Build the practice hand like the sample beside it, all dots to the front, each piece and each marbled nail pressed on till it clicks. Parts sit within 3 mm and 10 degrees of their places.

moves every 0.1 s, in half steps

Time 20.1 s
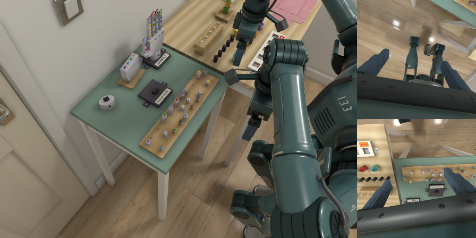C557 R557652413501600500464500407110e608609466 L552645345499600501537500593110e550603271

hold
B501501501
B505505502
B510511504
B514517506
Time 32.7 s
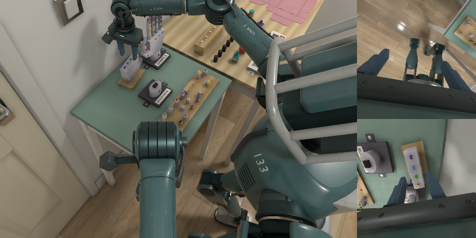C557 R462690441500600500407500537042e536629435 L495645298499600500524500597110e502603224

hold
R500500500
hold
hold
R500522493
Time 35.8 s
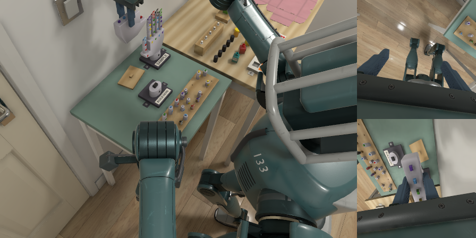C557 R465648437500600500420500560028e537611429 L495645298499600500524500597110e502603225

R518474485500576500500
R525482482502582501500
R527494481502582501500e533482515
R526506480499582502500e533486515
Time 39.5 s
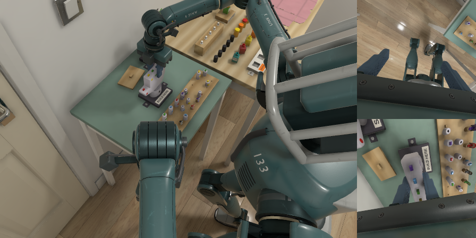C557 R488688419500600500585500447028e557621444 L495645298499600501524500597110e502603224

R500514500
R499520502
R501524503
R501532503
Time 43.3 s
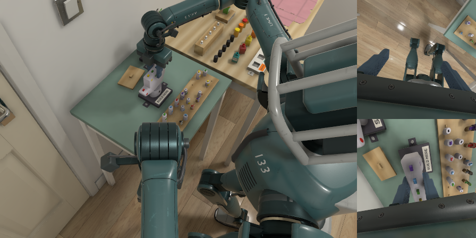C557 R488689419500600502585501447028e556620444 L495645298499600501524500597110e502603224

R501556503
hold
hold
R504546505
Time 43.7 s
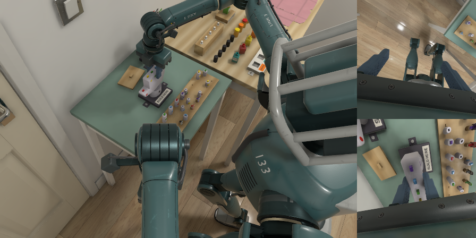C557 R487689418500600502585501447028e555621444 L495645298499600501524499597110e502603224

R505532508
R507522509
R505514508
R505512508
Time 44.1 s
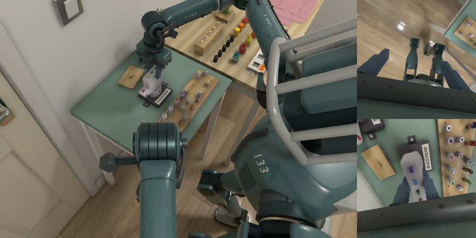C557 R487689418499600499585501447028e556621445 L495645298499600501524500597110e502603224

hold
hold
R505502508
R505492508
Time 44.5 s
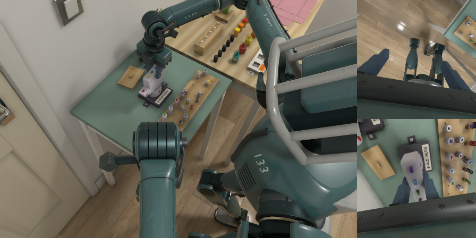C557 R487689418499600499585501447028e557621445 L495645298499600501524500597110e502603224

R502474504
R502466504
R500476500
hold
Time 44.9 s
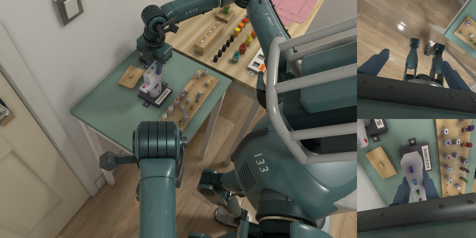C557 R488684419500600500585500447028e557620444 L495645298499600501524500597110e502603225

R500498500
hold
R500500500
R502508501492500505500
R502516504485500510500
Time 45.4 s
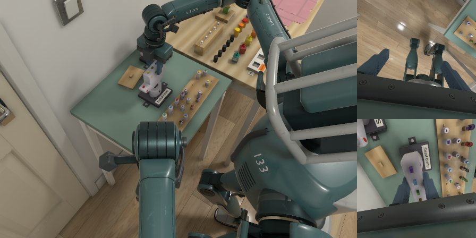C557 R488685419498600497585500447028e558620445 L495645298499600501524500597110e502603224

R504520505486500508500
R502518501
R500516500
R500512500
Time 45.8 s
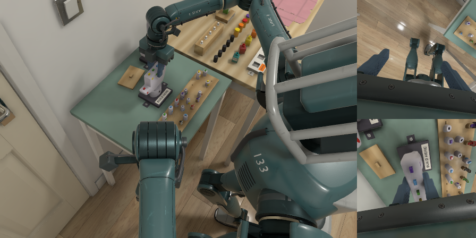C557 R488689419495600492585500447028e561624447 L495645298499600501524500597110e502603224

R500510500
R502514501
R502514501
R502512501
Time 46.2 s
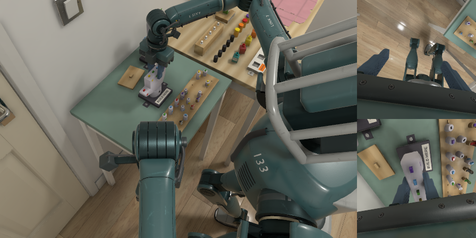C557 R488691419495600492585500447028e561625447 L495645298499600500524500597110e502603224

R500516500
R500520500
R502528501
R502534501e494504499
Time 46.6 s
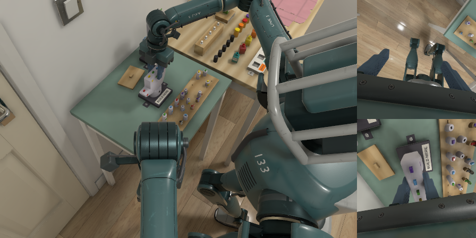C557 R488692419495600492585500447028e560625447 L495645298499600501524500597110e502603225

hold
R502532501
R502522501
R502512501
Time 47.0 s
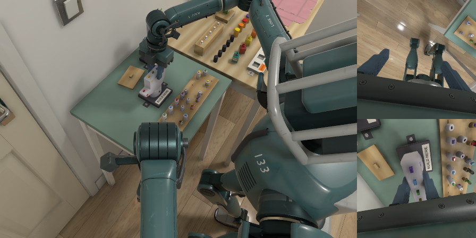C557 R488692419495600492585500447028e560624447 L495645298499600501524500597110e502603224

R502502501
R502494501
R502492501
hold
hold
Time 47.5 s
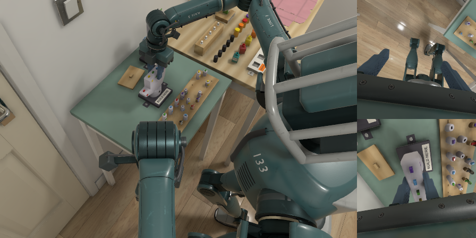C557 R488692419495600492585500447028e560624447 L495645298499600500524500597110e502603224

R502494501502500501514
hold
hold
R500498500501500498500
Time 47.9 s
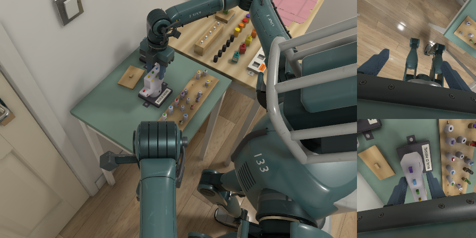C557 R488691420495600492585501447042e561624447 L495645298499600500524500597110e502603225

R500492500
R500480500
R501460498
R502440497500498500500
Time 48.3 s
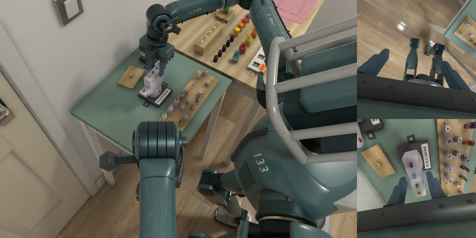C557 R488685419495600493585500447042e561623447 L495645298499600500524500597110e502603225

R511438493501494498500
R525452485504488498500
R541480474504484498500
R558514462505480496500e526500506
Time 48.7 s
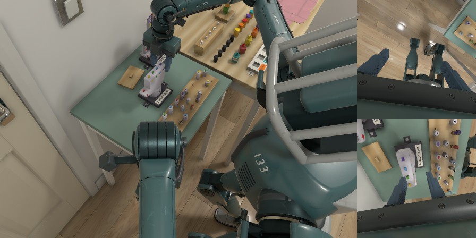C557 R495677415497600495589500455042e564620447 L495645298499600501524500597110e502603224

R562546458507478497478
R561566460507478497500
R553580466505482496500
R540588473504486498500e498538511
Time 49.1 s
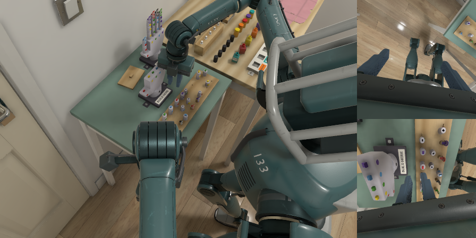C557 R506692408500600499595500468020e568624449 L495645298499600501524500597110e502603224

R525580482503490499500
R514562492501494498500
R504540498
R500518500
